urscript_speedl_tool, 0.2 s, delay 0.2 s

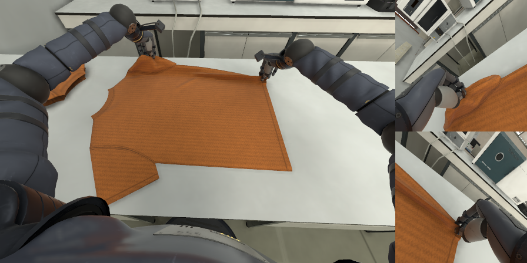R 283 398 573, 1 98 18, 4 -18 98, 0, tips 15 37 125, 22 52 126, 3 51 126, -12 46 122, -27 49 110. L -201 354 652, 0 99 12, -3 12 -99, 0, tips 19 -51 120, 21 -60 127, 5 -48 123, -12 -48 122, -27 -49 110. Base. Head 12 55. Camera 436, 0 82 57, 100 0 0

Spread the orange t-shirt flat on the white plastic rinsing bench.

speedl(in_tool([0.000, -0.014, -0.010, -0.15, 0.00, 0.00]), a=5) # right
rq_move(255) # right
set_thumb([0.000, 0.000, 0.000]) # right
set_index([0.000, 0.000, 0.000]) # right
set_middle([0.000, 0.000, 0.000]) # right
set_ring([0.000, 0.000, 0.000]) # right
set_little([0.000, 0.000, 0.000]) # right
speedl(in_tool([-0.002, 0.042, -0.056, 0.22, 0.03, -0.01]), a=5) # left
rq_move(255) # left
set_thumb([0.000, 0.000, 0.000]) # left
set_index([0.000, 0.000, 0.000]) # left
set_middle([0.000, 0.000, 0.000]) # left
set_ring([0.000, 0.000, 0.000]) # left
set_little([0.000, 0.000, 0.000]) # left
set_base([0.000, 0.000, 0.00])
set_head([0.00, 0.00])
